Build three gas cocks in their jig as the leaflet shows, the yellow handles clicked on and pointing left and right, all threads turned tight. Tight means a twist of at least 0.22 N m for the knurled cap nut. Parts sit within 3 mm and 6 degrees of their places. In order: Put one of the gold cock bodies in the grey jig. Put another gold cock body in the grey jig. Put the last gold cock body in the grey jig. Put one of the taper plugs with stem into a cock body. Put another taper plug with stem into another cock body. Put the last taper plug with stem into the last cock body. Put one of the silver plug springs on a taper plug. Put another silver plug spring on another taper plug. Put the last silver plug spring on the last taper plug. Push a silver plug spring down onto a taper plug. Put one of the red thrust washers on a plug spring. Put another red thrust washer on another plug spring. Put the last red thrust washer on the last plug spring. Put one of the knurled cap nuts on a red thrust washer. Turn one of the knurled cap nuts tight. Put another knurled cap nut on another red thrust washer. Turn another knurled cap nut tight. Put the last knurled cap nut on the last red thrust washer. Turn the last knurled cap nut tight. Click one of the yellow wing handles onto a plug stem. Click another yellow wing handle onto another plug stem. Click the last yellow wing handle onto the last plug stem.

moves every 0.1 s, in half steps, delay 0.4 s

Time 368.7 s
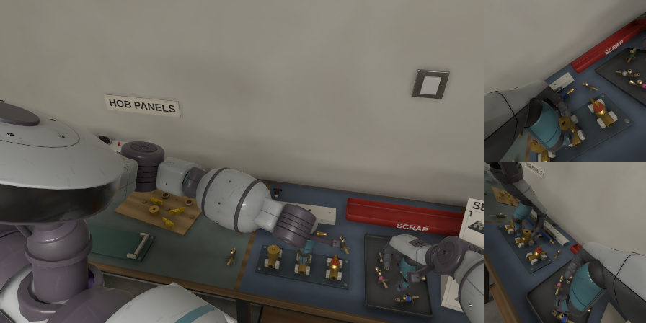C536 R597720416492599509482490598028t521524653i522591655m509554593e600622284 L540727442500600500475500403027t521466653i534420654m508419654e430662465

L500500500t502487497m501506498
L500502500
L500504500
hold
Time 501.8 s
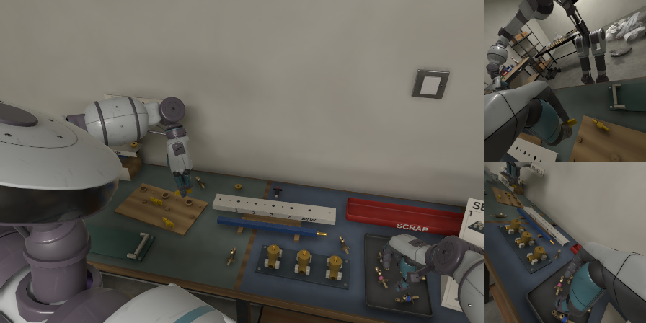C536 R597720416492599509482490598028t521524653i522591655m509554593e600622284 L450708494502600497464503593000t521456653i524428655m509444579e348643467

L605500428499524497500e600514515
L605502428499522497500e604514510
L604502430500522500500e608514505
L604498430500522500500e614510501
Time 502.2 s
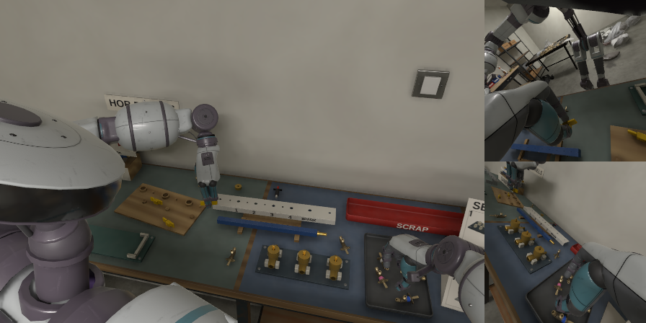C536 R597720417492599509482490598028t521524653i522591655m509554593e600622284 L472708479500600496479504598000t521456653i524428655m509444579e366646472

L604498430500522500500e616508496
L603502428501522498500e617508489
L590506438501520498500e605506487
L569514453500516500500
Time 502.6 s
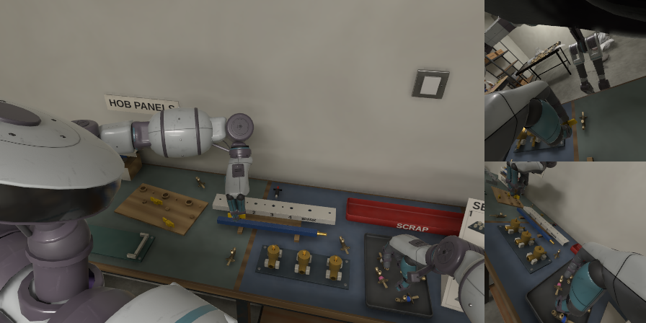C536 R597720417492599509482490598028t521524653i522591655m509554593e600622284 L494708465500600496496504600000t521456653i524428655m509444579e388649475

L542520472500510500500
L521518487
L506514496
hold
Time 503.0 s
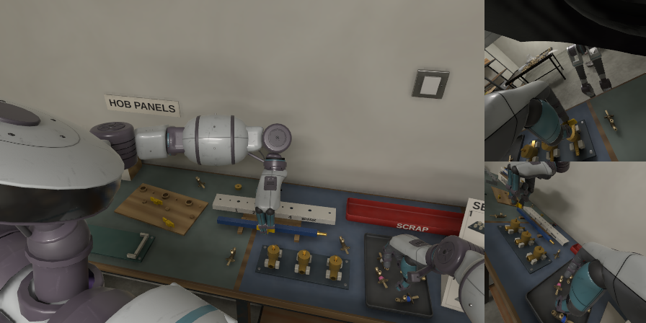C536 R597720416492599509482490598028t521524653i522591655m509554593e600622284 L514709451499600496511504599000t521456653i524428655m509444579e411650473

L500502500
L500500500
hold
Lt504482495
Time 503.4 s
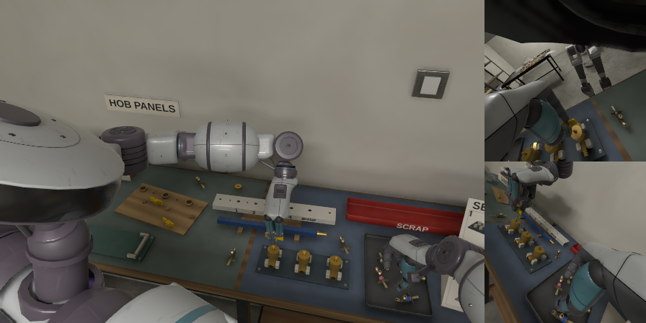C536 R597720417492599509482490598028t521524653i522591655m509554593e600622284 L518713449499600496514504599000t521456653i524428655m509444579e419653471

hold
hold
hold
L500510500
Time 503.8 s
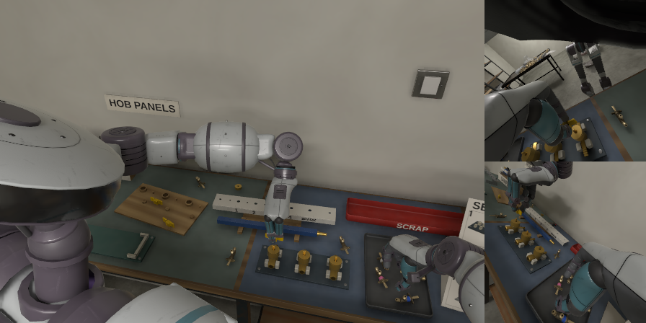C536 R597720416492599509482490598028t521524653i522591655m509554593e600622284 L518713448499600496514504599000t521456653i524428655m509444579e419653471

L500522500500498500500
L498526499
L498520499500498500500
L500512500
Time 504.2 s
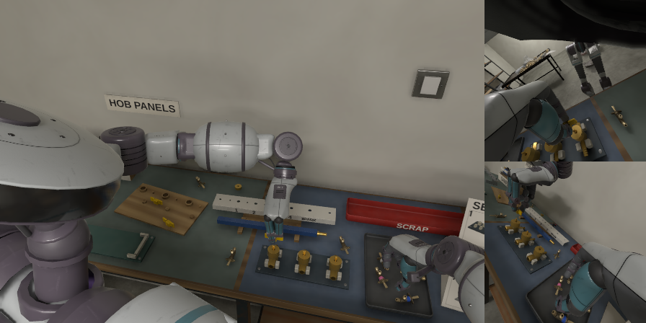C536 R597720416492599509482490598028t521524653i522591655m509554593e600622284 L518713449499600496514504599000t522456653i524427655m509444579e419653471

L500508500
hold
hold
hold
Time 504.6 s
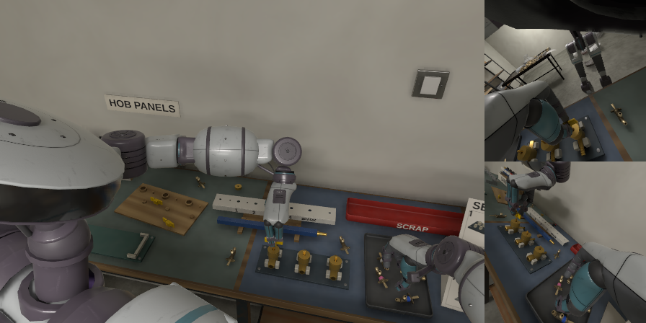C536 R597720417492599509482490598028t521524653i522591655m509554593e600622284 L518717448499600496513504599000t522456653i524427655m509444579e418655470

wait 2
L500502500
L500506500
L500512500
L500512500
L500512500e499498502
L500512500
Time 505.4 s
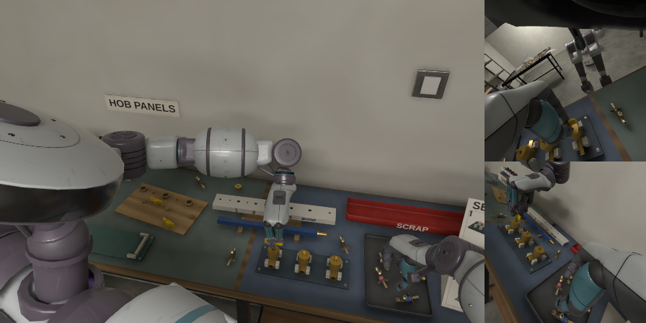C536 R597720416492599509482490598028t521524653i522591655m509554593e600622284 L518718448499600496513504599000t522456653i524427655m509444579e418656470

L500512500
L500510500
L500500500
hold
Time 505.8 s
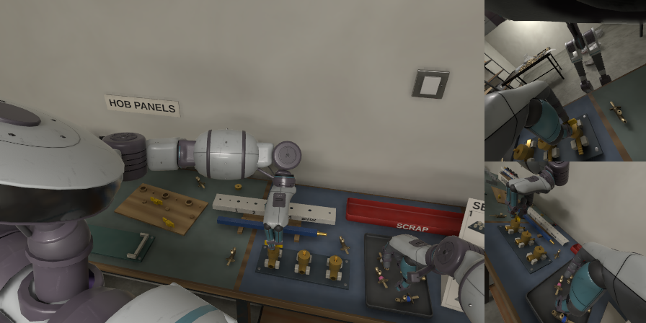C536 R597720417492599509482490598028t521524653i522591655m509554593e600622284 L518721448499600496513504599000t522456653i524427655m509444579e419657470

hold
hold
hold
hold
